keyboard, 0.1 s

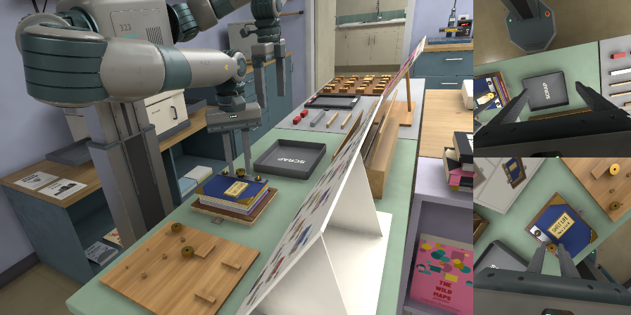R -32 357 686, 0 100 0, -100 0 -7, 31. L 84 240 921, 0 100 1, 55 -1 84, 121. Camera 431, -5 42 90, 99 11 0

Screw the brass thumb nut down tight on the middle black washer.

R> s1 q12
